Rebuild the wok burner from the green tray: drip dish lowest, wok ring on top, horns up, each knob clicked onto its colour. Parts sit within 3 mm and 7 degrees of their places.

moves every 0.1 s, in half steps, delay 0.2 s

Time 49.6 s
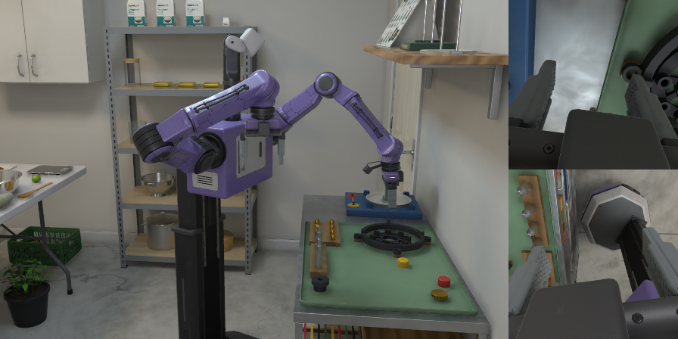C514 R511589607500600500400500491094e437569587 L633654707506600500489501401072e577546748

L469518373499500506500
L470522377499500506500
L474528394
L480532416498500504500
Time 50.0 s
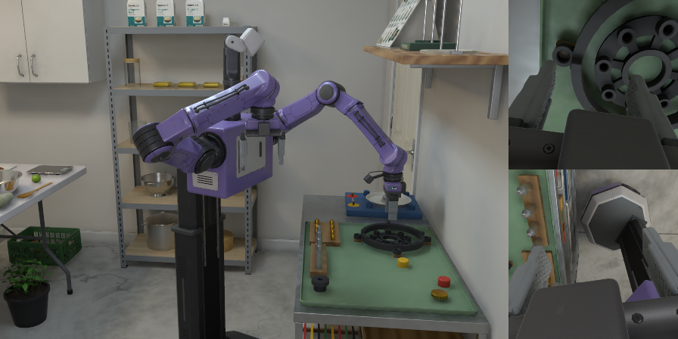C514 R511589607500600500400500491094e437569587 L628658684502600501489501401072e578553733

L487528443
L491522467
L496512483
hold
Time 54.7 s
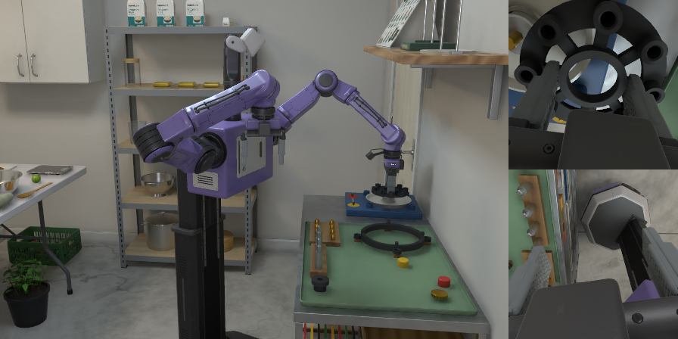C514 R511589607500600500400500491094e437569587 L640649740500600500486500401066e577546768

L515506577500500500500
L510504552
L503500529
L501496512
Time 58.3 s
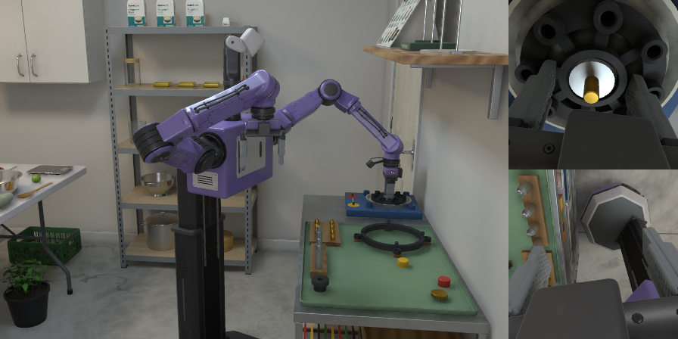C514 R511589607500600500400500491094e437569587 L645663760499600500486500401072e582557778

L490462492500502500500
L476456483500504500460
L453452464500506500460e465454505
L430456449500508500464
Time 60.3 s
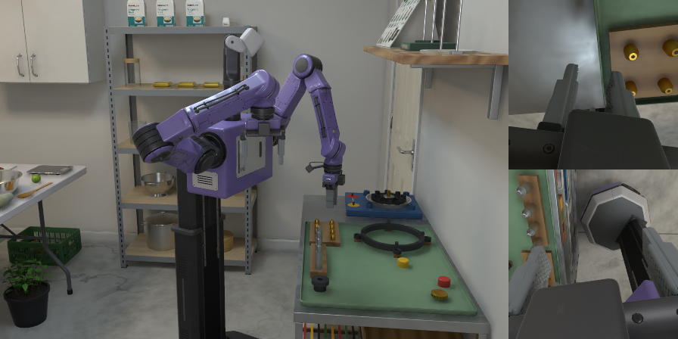C514 R511589607500600500400500491094e437569587 L576657710501600501458501409031e557529749

L453516464498504501500
L470512477
L484506487
hold
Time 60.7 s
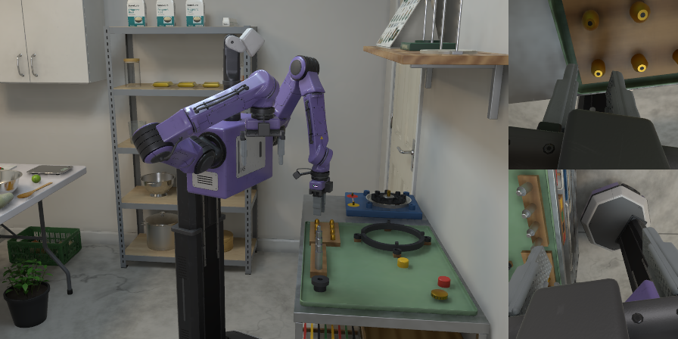C514 R511589607500600500400500491094e437569587 L565661702501600501455501411031e552530737

hold
hold
hold
hold
L503500500
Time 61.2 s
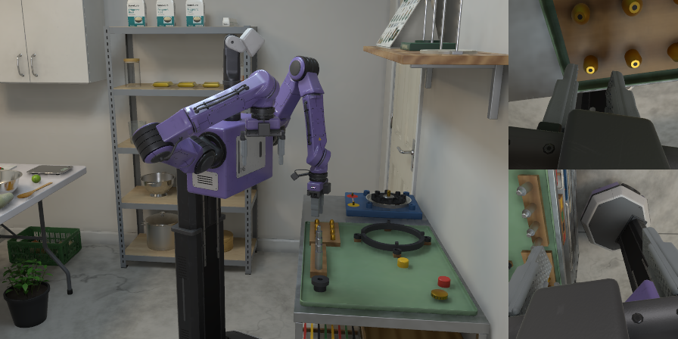C514 R511589607500600500400500491094e437569587 L564661701500600500455500411031e552530735

L504502502
hold
hold
hold
L498508501
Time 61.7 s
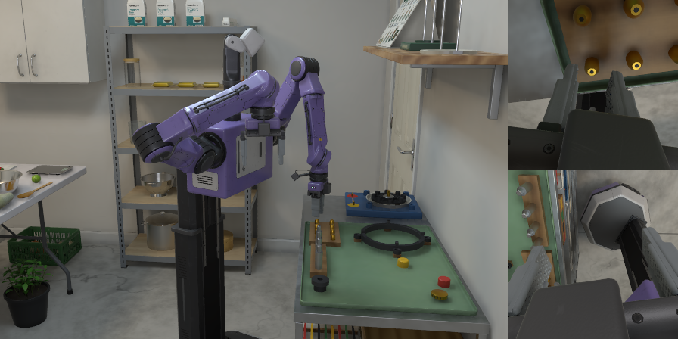C514 R511589607500600500400500491094e437569587 L564661702500600500455500411031e552530735

L497518502
L497528502
L498532501
L500532500
L500530500
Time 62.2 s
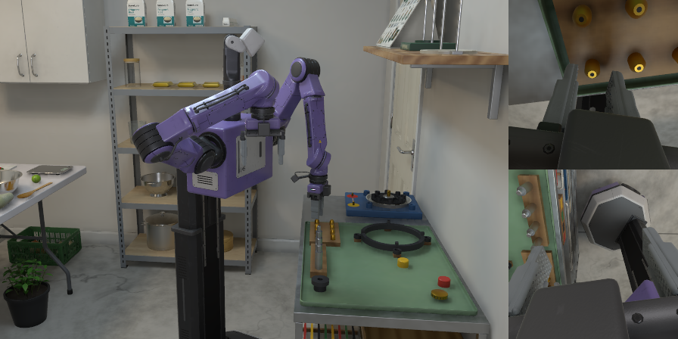C514 R511589607500600500400500491094e437569587 L564664702500600500455500411031e553532733

L501522502
hold
hold
hold
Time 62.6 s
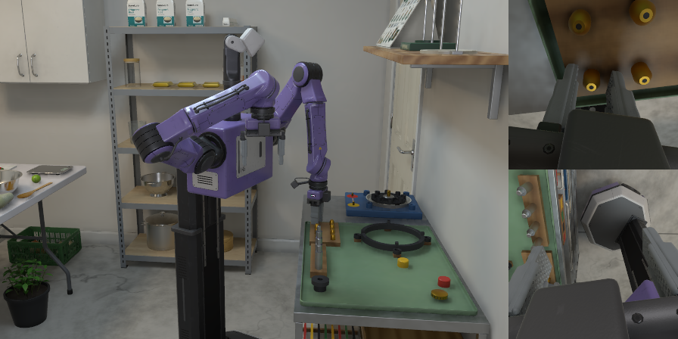C514 R511589607500600500400500491094e437569587 L564670702500600500455500411031e554535728

L498500501498502501469
hold
L500500500
hold
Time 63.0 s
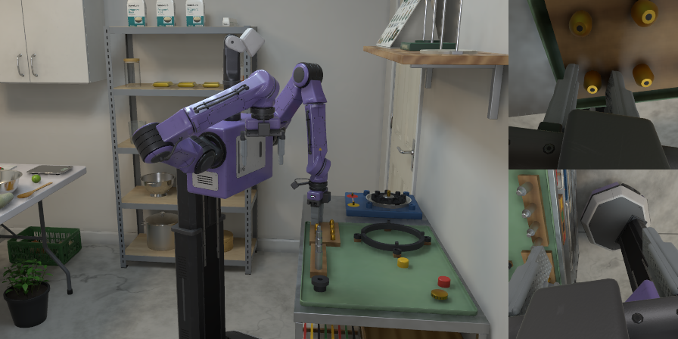C514 R511589607500600500400500491094e437569587 L564670702500600500455500411017e555535727

L500498500
L500492500
L500484500
L500474500e498484528
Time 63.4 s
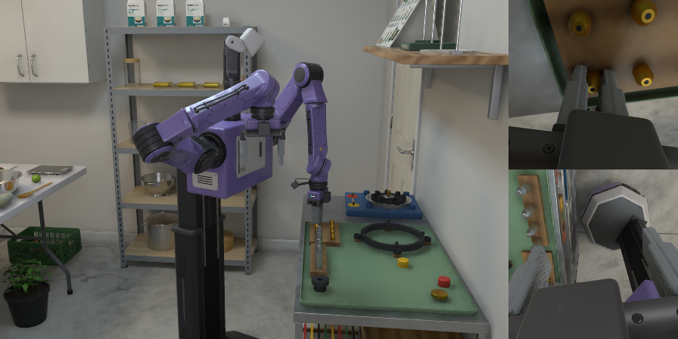C514 R511589607500600500400500491094e437569587 L564670702500600499454499411015e555535728

L502466503e498482538
L515462511500498500500e501480550
L534460525500496500500
L560460544503494500500
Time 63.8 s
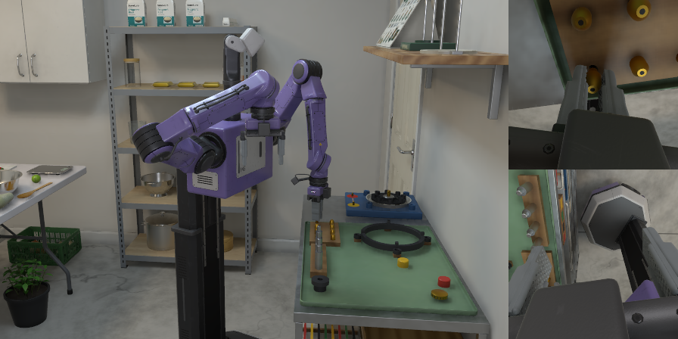C514 R511589607500600500400500491094e437569587 L564665702500600499454499411015e554533732

L581462560503492500500
L595466570500490500500
L600468574500490500500
L602472575502488499500e520508584
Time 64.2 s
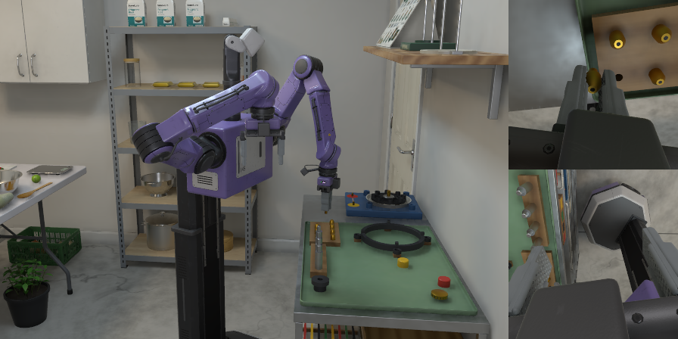C514 R511589607500600500400500491094e437569587 L575658710499600500458500409015e557530745

L603474574502488499500
L603476574502488499500
L604480576502488499500
L606484577502488499500
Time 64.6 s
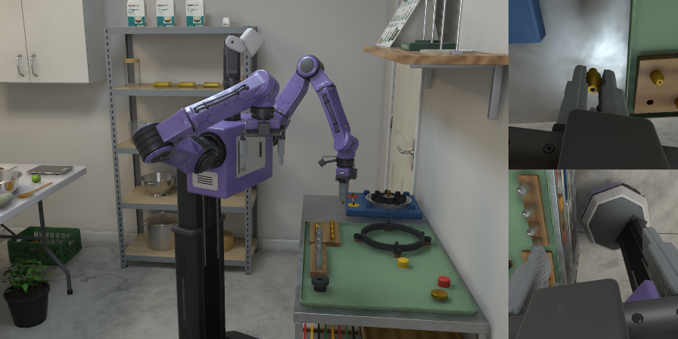C514 R511589607500600500400500491094e437569587 L593653723499600499464499407015e561531762

L606486577502486499500
L606486577502486499500e525530543
L606486575502486499500e528534539
L607488576502488499500e530536535
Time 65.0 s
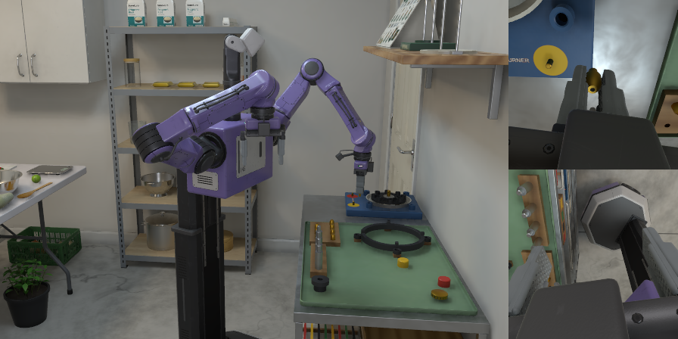C514 R511589607500600500400500491094e437569587 L612650736499600499472499404015e564535772

L606488577500488497500e531538527
L606488577500488497500e532540521
L604492576500488497500e536546516
L602500573502490499500e542554512
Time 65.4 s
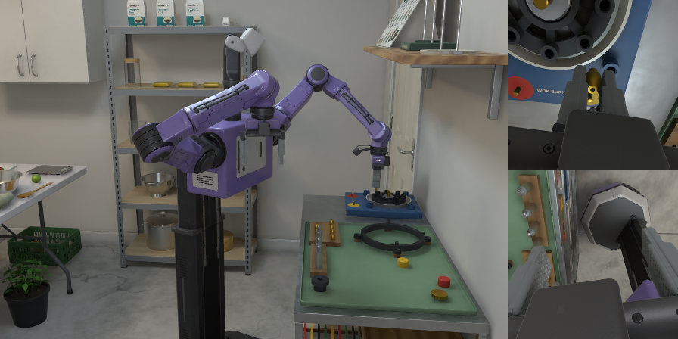C514 R511589607500600500400500491094e437569587 L631648750499600499479499402015e570542779

L597510569502492499500
L583522559502492499500
L565528547
L543526531500496497500
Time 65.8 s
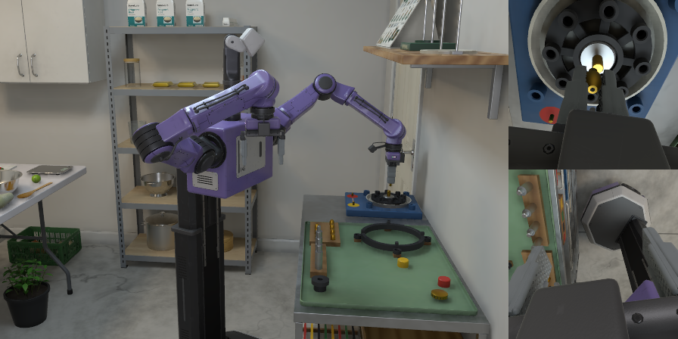C514 R511589607500600500400500491094e437569587 L649648763499600500485499401015e577551781

L528518519
hold
L507502503
hold
